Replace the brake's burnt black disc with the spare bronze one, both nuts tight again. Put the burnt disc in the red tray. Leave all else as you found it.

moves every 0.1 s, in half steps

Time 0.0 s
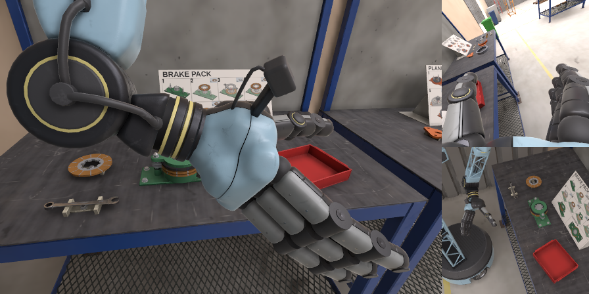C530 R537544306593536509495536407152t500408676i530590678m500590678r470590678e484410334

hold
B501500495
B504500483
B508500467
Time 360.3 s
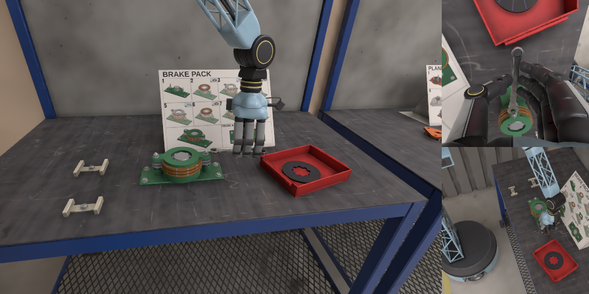C530 R523592409500600490507490401007t500484676i530515678m500514678r470513678e454443367

R492500539500464500500e500508500
R489500538500462500500e504506500
R487500535500462500500
R485500534502462499500
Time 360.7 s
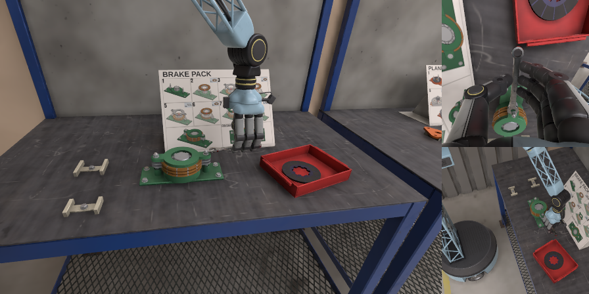C530 R521592416503600490533490406007t500484676i530515678m500514678r470513678e453445367

R481498536502464499500
R481498531500466500500
R488498520501478502500
hold
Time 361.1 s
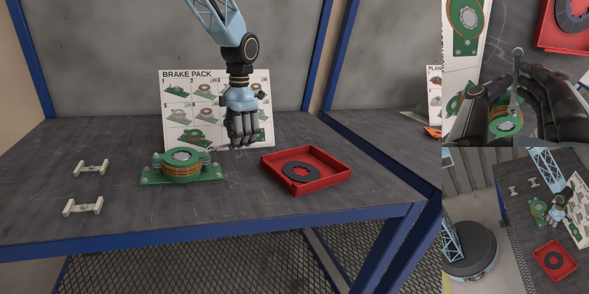C530 R518592421504600491551490414007t500484676i530515678m500514678r470513678e452446368

hold
R499500498500500500500
hold
hold
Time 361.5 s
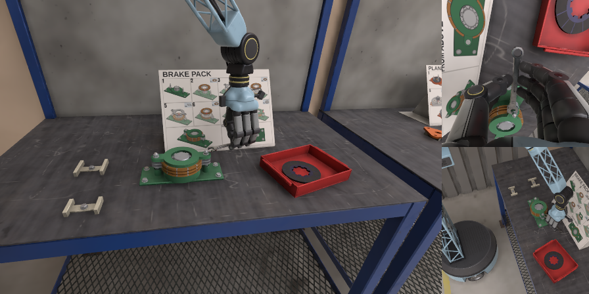C530 R518592422504600492551491415007t500484676i530515678m500514678r470513678e452446368

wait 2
R498500497499502498500
R496502493497504499500
R493502492497504499500
R493500492
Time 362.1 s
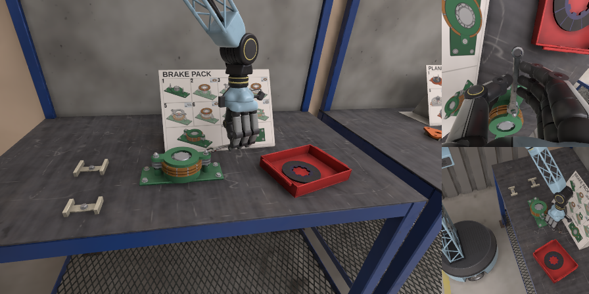C530 R518592420505599490549489414007t500484676i530515678m500514678r470513678e451446368

R491500491
R491500491
R491500491
R491498491
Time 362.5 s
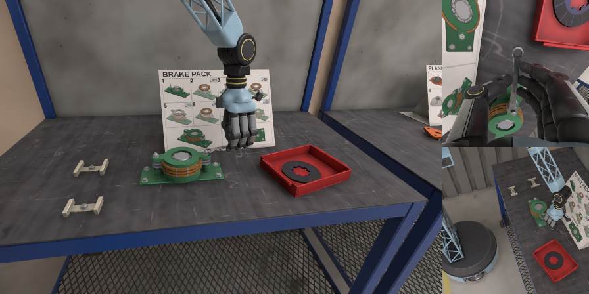C530 R516592419505599490549489414007t500484676i530515678m500514678r470513678e450445368

R491498491
R491500491
R492500491
R494500494
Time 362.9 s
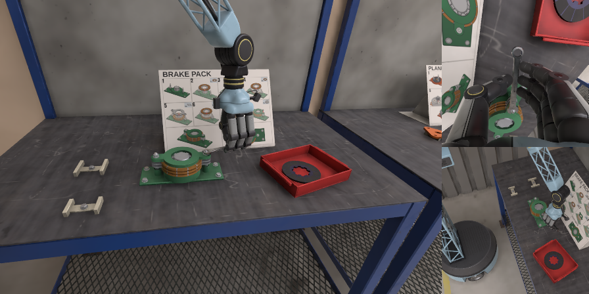C530 R514592417505599490549489414007t500484676i530515678m500514678r470513678e448443368

hold
hold
R498498497500502500500
R501498493500508500500
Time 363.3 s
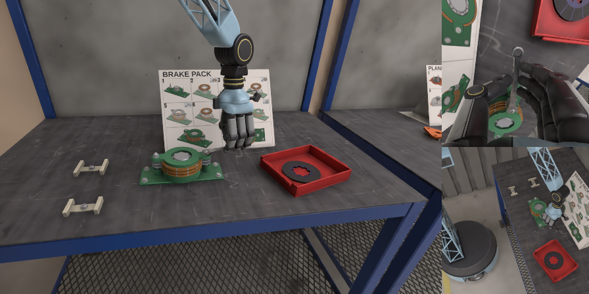C530 R514592417505599490548489413007t500484676i530515678m500514678r470513678e448443368

R503498489500512500500
R504500486500514500500
R504500486500516500500
R504500486498516501500
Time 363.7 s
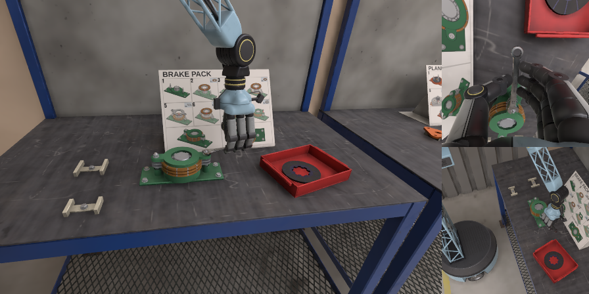C530 R515592415504599490539490409007t500483676i530514678m500514678r470513678e448443368

R504498486498514501500
R504500486498514501500
R503498485500516500500
R503500485500516500500
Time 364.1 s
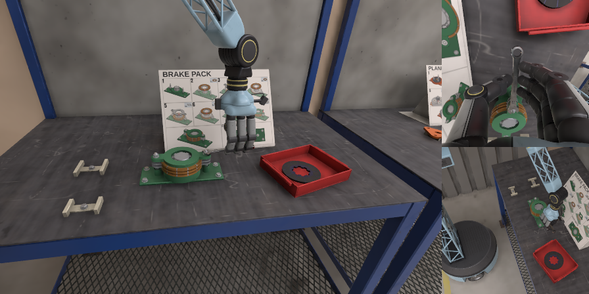C530 R516592413503599490531490405007t500483676i530514678m500514678r470513678e448443368

R503498485500516500500
R503500485498516501500
R503498485498516501500
R502500483498516501500
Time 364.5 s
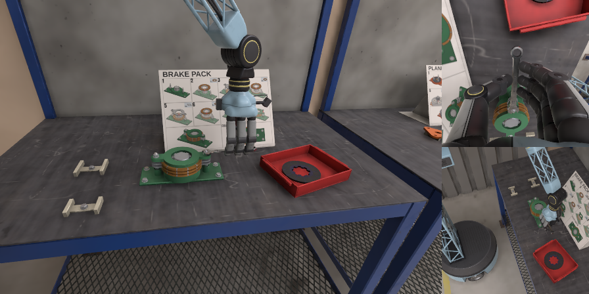C530 R517592411502599490521490403007t500483676i530514678m500514678r470513678e449442368

R502498483500516500500
R501498486499514498500
R501498486497514499500
R500500484498516501500
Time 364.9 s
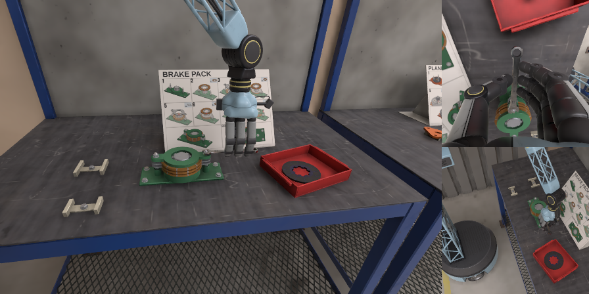C530 R517592409501599489511489401007t500483676i530514678m500514678r470513678e448442368

R502500483498516501500
R502500483500516500500
R500498484500516500500
R500498484500516500500
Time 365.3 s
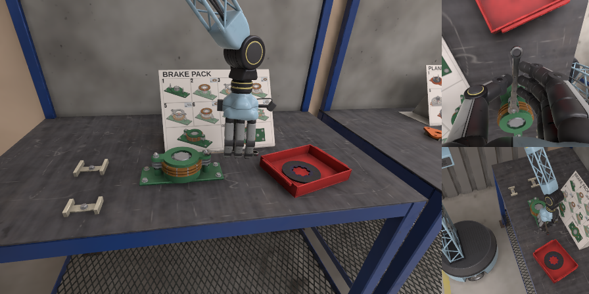C530 R517592406500599490501490401007t500483676i530514678m500514678r470513678e448441368

R500500484498514501500e508494498
R499500482498514501500e506496499
R499500482498516501500e503494498
R497500483498516501500e497498499
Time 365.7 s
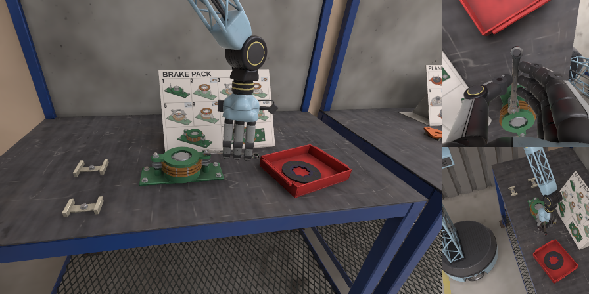C530 R517592404499599490491490401007t500483676i530514678m500514678r470513678e449440368

R498500485498516501500
R497500483498516501500
R498498485500512500500
hold
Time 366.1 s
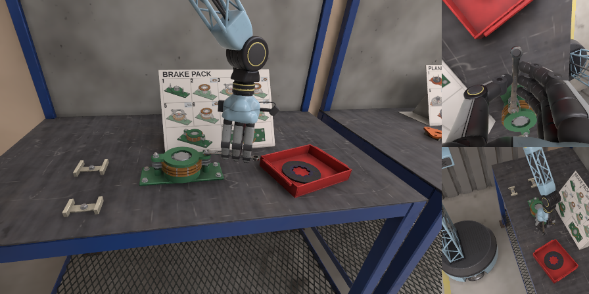C530 R517592402498599490483490402007t500483676i530514678m500513677r470513678e449440368

hold
R500500496497502499500
hold
hold
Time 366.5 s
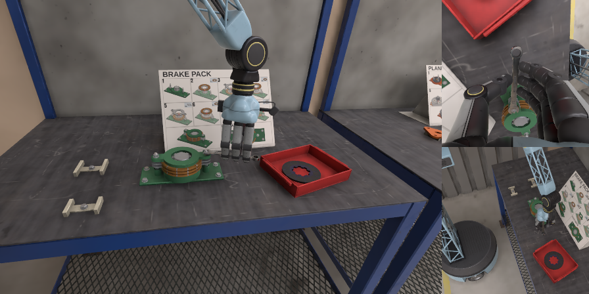C530 R517592402498599490483489402007t500483676i530513678m500513678r470513678e448440368

R499500494
R499500489498506501500
R497500486498512501500
R497500483500516500500
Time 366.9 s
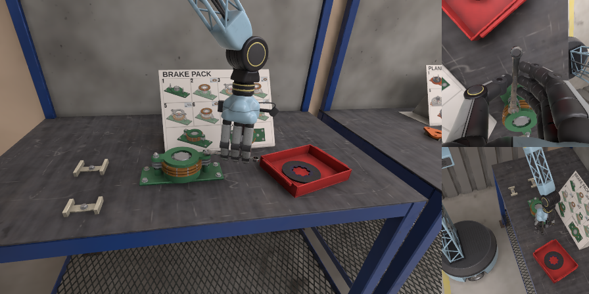C530 R517592401498599489478489403007t500483676i530513678m500513677r470513678e448440368

R497500483500516500500
R495500482498516501500
R500498500500500500500
Rt500524489i500494497m500489495
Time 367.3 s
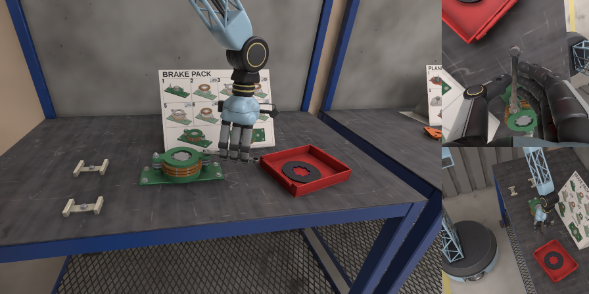C530 R517592400498600491475490404007t500482676i530512677m500512677r470513678e448439368

hold
hold
hold
hold
hold
